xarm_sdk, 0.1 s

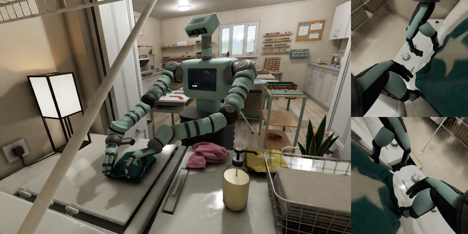R 727 -73 54, 52 22 -83, 60 60 53, 34, tips 12 16 104, 17 63 105, 4 63 105. L 689 27 53, 56 6 -83, -81 26 -53, 34, tips 12 -16 104, 18 -63 105, 3 -62 105. Base. Camera 1013 470 470, -76 -55 -35, -57 82 -6
right.set_servo_cartesian([726.6, -73.1, 53.8, 147.5, 10.5, 128.8])
right.set_gripper_position(359)
right.move_thumb(12.5, 16.1, 104.3)
right.move_index(17.3, 62.9, 104.8)
right.move_middle(4.0, 62.6, 105.0)
left.set_servo_cartesian([688.5, 26.8, 53.2, -147.6, 11.1, -100.9])
left.set_gripper_position(359)
left.move_thumb(12.4, -15.7, 104.2)
left.move_index(17.7, -62.6, 105.3)
left.move_middle(3.2, -62.1, 105.5)
base.move(0.0, 0.0, 0.0)

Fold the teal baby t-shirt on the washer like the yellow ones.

right.set_servo_cartesian([726.5, -73.4, 54.1, 147.5, 10.6, 128.8])
right.set_gripper_position(363)
right.move_thumb(12.2, 15.9, 104.0)
right.move_middle(4.0, 62.7, 104.9)
left.set_servo_cartesian([688.5, 26.6, 53.3, -147.6, 11.1, -101.0])
left.set_gripper_position(360)
left.move_thumb(12.3, -15.9, 104.2)
left.move_index(17.8, -63.2, 105.5)
left.move_middle(3.2, -62.3, 105.5)
base.move(0.0, -0.1, 0.0)
